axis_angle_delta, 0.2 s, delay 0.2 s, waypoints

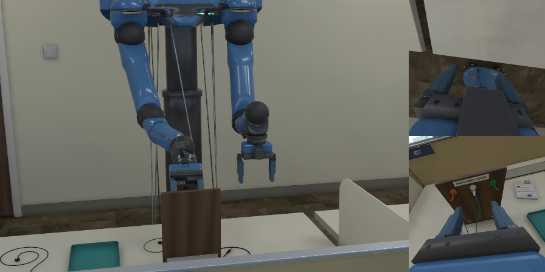R 815 -73 182, 90 -2 -43, -3 -100 0, 64. L 550 182 143, 0 0 -100, 0 -100 0, 94. Camera 2258 -213 719, -96 13 -24, 13 99 -1

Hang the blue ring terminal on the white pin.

right position: -3.2 0.1 1.3; rotation: 0.20 -0.98 0.02 1.1
left position: 0.0 0.0 0.0
